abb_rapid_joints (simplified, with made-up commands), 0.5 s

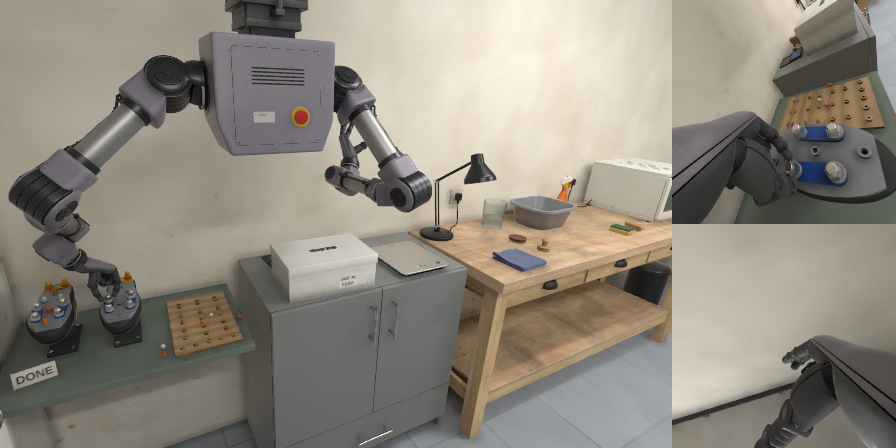R joints -47 18 139 42 64 -153, 237 -423 664, 2 -73 68, 82 40 41, 96, tips 15 -12 123, 26 105 124, 5 106 125, -16 106 122, -40 102 103. L joints -30 48 94 87 -45 -75, 248 444 190, -1 0 -100, -60 80 1, 11, tips 15 -28 124, 22 -65 126, 5 -44 69, -11 -40 63, -27 -39 55. Torso joints 755. Base. Camera -971 302 813, 83 -43 -34, -45 -89 3
T_ROB_R: MoveAbsJ [-46.5,17.8,139.5,41.9,64.2,-152.6], v10, fine, tool0;
T_ROB_R: g_MoveTo 96.0;
T_ROB_R: Set_thumb [15.0,-12.1,123.1];
T_ROB_R: Set_index [25.9,105.4,124.4];
T_ROB_R: Set_middle [5.0,106.3,125.3];
T_ROB_R: Set_ring [-16.1,106.2,121.7];
T_ROB_R: Set_little [-39.7,102.0,103.2];
T_ROB_L: MoveAbsJ [-30.1,48.0,93.5,87.1,-45.0,-75.0], v10, fine, tool0;
T_ROB_L: g_MoveTo 11.2;
T_ROB_L: Set_thumb [14.5,-28.2,124.1];
T_ROB_L: Set_index [22.0,-64.9,125.7];
T_ROB_L: Set_middle [5.0,-43.9,69.0];
T_ROB_L: Set_ring [-11.4,-40.3,62.6];
T_ROB_L: Set_little [-27.4,-38.9,55.1];
Set_torso [755.4];
Set_base [0.0,0.0,0.0];

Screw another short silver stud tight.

T_ROB_R: MoveAbsJ [-46.5,17.6,139.5,41.8,64.0,-152.5], v10, fine, tool0;
T_ROB_L: MoveAbsJ [-39.9,36.7,100.6,32.8,-22.0,-0.9], v500, fine, tool0;
T_ROB_L: g_MoveTo 11.1;
T_ROB_L: Set_thumb [14.5,-28.4,124.1];
T_ROB_L: Set_index [21.7,-64.3,125.6];
T_ROB_L: Set_middle [5.0,-43.7,74.0];
T_ROB_L: Set_ring [-11.4,-40.5,65.4];
T_ROB_L: Set_little [-27.3,-37.5,59.1];
Set_base [0.0,-0.1,0.0];
